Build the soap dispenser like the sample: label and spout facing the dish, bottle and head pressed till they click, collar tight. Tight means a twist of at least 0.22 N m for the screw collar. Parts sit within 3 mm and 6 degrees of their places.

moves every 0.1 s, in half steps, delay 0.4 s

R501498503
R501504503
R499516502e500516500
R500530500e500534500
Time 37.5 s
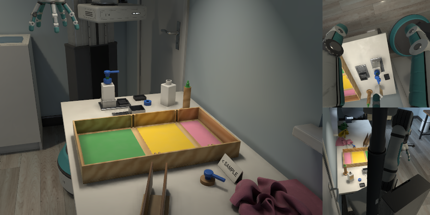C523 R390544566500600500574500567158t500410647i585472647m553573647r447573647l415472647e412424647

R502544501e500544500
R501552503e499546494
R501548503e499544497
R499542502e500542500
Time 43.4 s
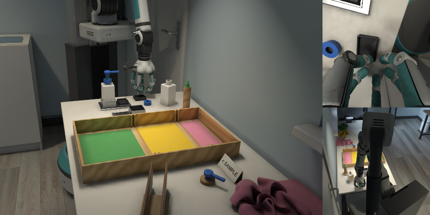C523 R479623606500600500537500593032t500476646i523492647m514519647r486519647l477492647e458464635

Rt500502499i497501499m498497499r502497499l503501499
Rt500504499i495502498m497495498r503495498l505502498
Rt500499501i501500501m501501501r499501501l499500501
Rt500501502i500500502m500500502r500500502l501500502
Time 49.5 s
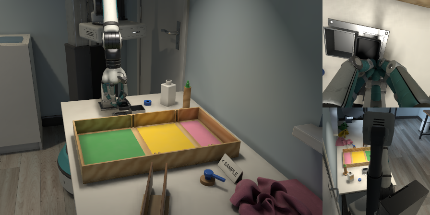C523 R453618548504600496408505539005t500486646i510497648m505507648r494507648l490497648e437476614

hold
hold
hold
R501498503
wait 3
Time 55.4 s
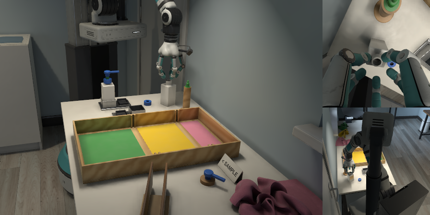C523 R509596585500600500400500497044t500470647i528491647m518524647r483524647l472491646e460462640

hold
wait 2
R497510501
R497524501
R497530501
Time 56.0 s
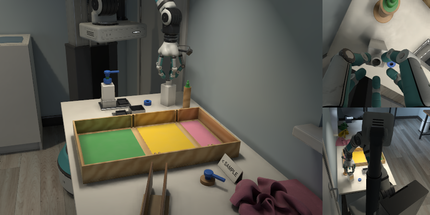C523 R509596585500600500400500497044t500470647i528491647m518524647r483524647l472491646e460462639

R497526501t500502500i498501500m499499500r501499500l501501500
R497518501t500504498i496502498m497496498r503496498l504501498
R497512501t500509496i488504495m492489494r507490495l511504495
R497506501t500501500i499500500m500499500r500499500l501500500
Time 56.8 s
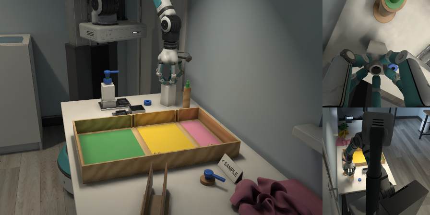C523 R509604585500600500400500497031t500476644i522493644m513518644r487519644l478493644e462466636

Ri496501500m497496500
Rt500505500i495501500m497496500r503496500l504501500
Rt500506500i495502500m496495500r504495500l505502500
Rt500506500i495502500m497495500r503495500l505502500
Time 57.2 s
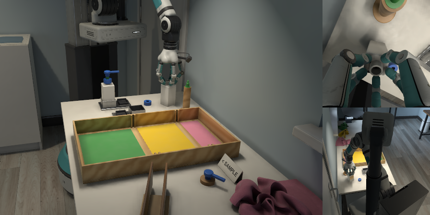C523 R509604585500600500400500497038t500473646i526492646m516522647r484521646l474491646e463466636

Rt500505500i495502500m497495500r503495500l505502500
Rt500501500i495502500m499499500l505502500
Ri499500500m499499499r501499499l503501500
Rt500509495i490503494m492489493r507490493l510503494
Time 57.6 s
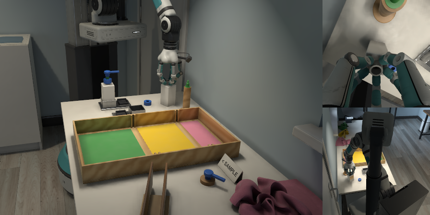C523 R509604585500600500400500497027t500479647i521493647m513518647r487518647l478493647e463466636

Rt500517491i480506487m487481487r513482487l519506488
Rt500522487i473509481m483476481r517476481l526508482
Rl525508483
Rt500520488i475509483
hold
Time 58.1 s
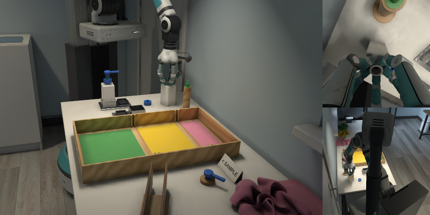C523 R509604585500600500400500497022t500481647i518494647m511516647r489515647l482494647e463466636

hold
R495476497500494500500
R489456491500484500500
R474452477500472500500
R457462459500460500500
R439472438500444500500
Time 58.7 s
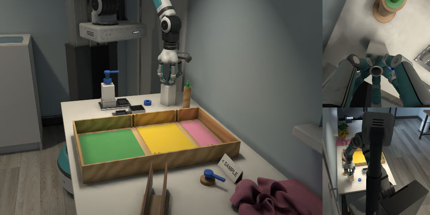C523 R509604585500600500400500497019t500483647i517494646m510515647r490514647l483495646e463466636

R426480426500430500500
R422484421500424500500
R422486421500424500500
R422490421499426502500
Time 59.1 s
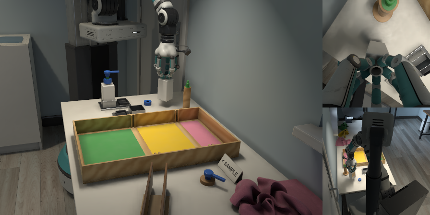C523 R504595580500600500403500477019t500483647i517494646m510515647r490514647l483495646e458462637

R426494426499432502500i476510483m485476482
R440496441500450500500
R457498459500468500500
R478498479497482501500
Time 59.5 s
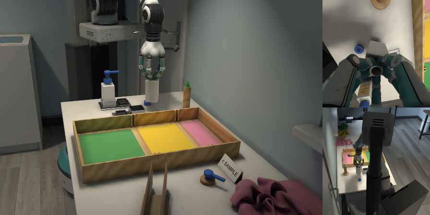C523 R488592563501600500428501431019t500483647i517494646m510515647r490514647l483495646e450463631

hold
hold
hold
hold
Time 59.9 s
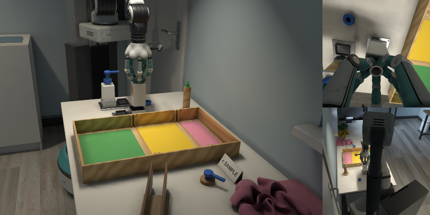C523 R476591549500600501459501409019t500483647i517494646m510514647r490514647l483495646e445467624

hold
hold
R501498503
hold
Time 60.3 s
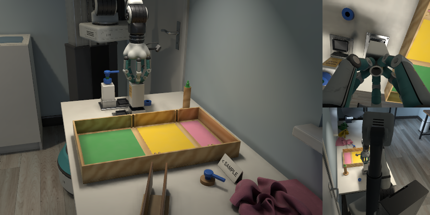C523 R475591548500600500462500408019t500483647i517494646m510514647r490514647l483495646e445467624

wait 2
R499506502
R499514502500502500500
R499514502i476511483m486476482r515477483l525507483
R497510501
R497510501
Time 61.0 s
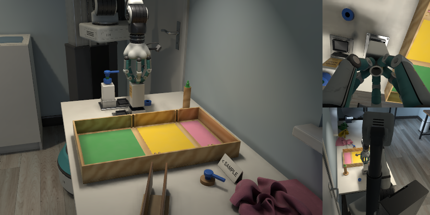C523 R475591549500600500462500408019t500483647i517494646m510514647r490514647l483495646e445467624

R499512502
R499508502
hold
hold
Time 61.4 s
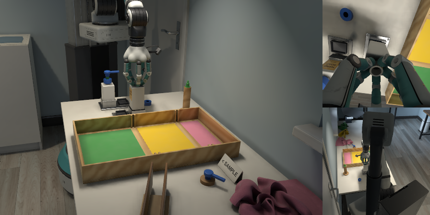C523 R475595549500600500461500408019t500483647i517494646m510514647r490514647l483494646e445468623

hold
R499508502t500525484i470512477m482470475r519472476l531510477
R499518502t500526483i468513475m481469473r520471474l532510475
R499522502t500526482i468513474l532511474
R499520502
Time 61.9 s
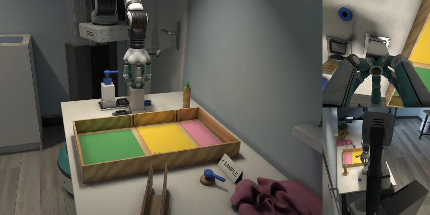C523 R475596549500600500461500408019t500483647i517494646m510514647r490514647l483494646e446469622

R499518502
R499516502
R499514502r520470473l532509475
R498522503
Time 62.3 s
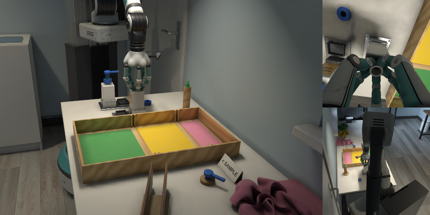C523 R475600549500600500461500408019t500483646i517494646m510514647r490514647l483495646e446471621

R498528503
R498532503i467511475m479470473r521471473
hold
hold
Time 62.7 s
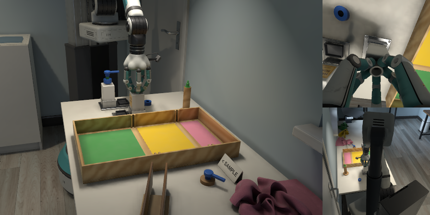C523 R475602548500600499461499408019t500483646i517495646m510514647r490514646l483496645e447472620

R498520503
R498510503
R498500503
R498494503
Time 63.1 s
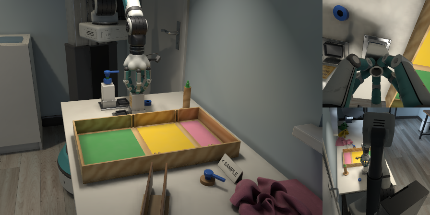C523 R475602548500600499461499408018t500483646i517494646m510514646r490514646l483495645e447473619

R498492503
hold
hold
Rt500514493i482506489m488483489r511483489l518505490
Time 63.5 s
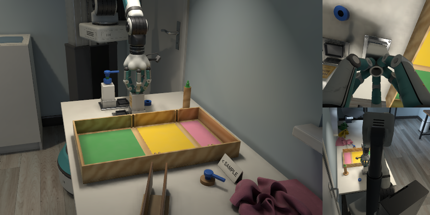C523 R475602549500600499461499408019t500483646i516494646m510514646r490514646l483495646e447472620

Rt500499500i499500500m500499500r500499500l501500500
Ri501500500m500501500r500501500l499500500
Rm500500499r500500499
R499496502t500500499i500500499m500500499r500500499l500500499
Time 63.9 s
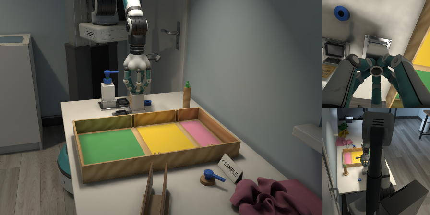C523 R475602549500600499461499408019t500483646i517494646m510515647r490514646l483495646e446472620

Rt500499499l499500499
Rt500495499i503498499m502503499r497503499l496498499
Rt500493500i506498499m504505499r495506499l493497500
Rt500495501i506498500m504505499l494498501
Ri504499501m503503500r497503500l497499501
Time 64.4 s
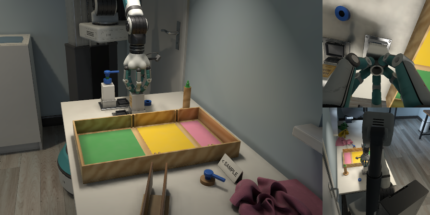C523 R475601549500600500461500408024t500481646i519493647m512517648r489517647l481495646e446471620

R501488503500498500500t500501501i500501501m500499501r500499501l501500501
R502466501500494500500t500501500m499498500
R511452505500488500500l501500500
R529454511500478500500
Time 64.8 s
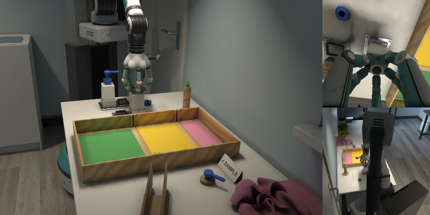C523 R475601549500600500461500408036t500475646i524492646m515521646r485521646l476492646e446471620

R553466517500466500500
R578480523500452500500
R593488528500442500500
R600490529500438500500
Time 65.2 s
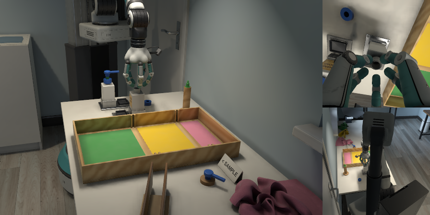C523 R477594549500600500467500406033t500476647i524493647m515520647r485520647l477492647e446469623

R601490530500436500500
R601490530501436498500
R600492529501438498500
R598494528501442498500
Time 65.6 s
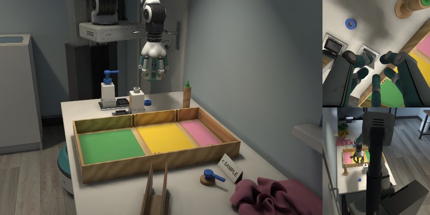C523 R492591554500600499498499400033t500476646i524493647m514520646r486520647l477492646e452468626

R583500526500454500500
R562504518500468500500
R536506511501480498500
R513504506
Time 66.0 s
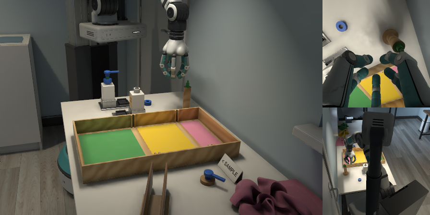C523 R517589561500600500549500413033t500476646i524493647m514520646r486520647l477492646e462472629

hold
hold
hold
hold
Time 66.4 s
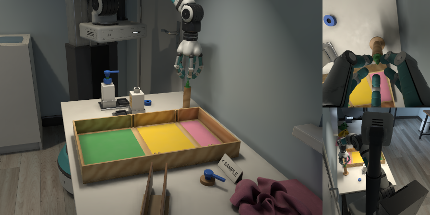C523 R529590564500600500567501426033t500476646i524493647m514520646r486520647l477492646e469476630

hold
R497496498
hold
R497498498
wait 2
R499512502
